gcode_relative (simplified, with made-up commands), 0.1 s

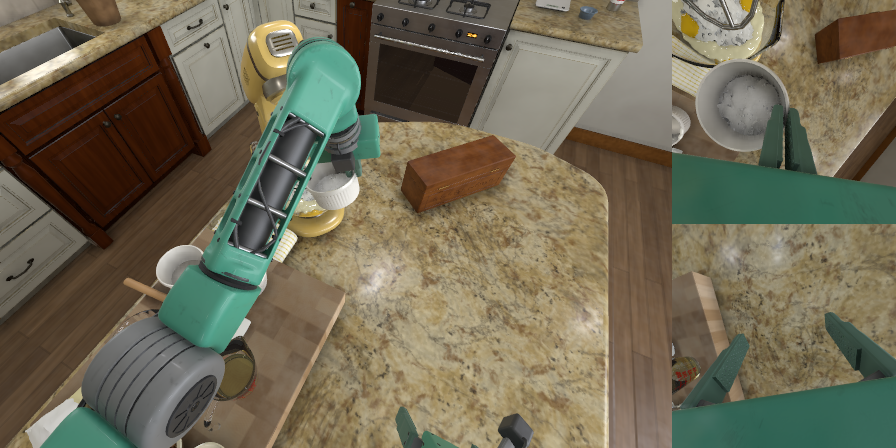R 343 -96 1086, 38 16 -91, 3 -99 -16, 104. L 662 190 1207, 35 -7 -94, 36 -91 20, 6. Base. Camera 265 32 1641, 52 26 -82, 45 -89 0

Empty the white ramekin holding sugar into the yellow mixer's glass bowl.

T2 G91 G1 X12.0 Y6.6 Z3.8 A-2.6 B-0.3 C-0.4 S0.0
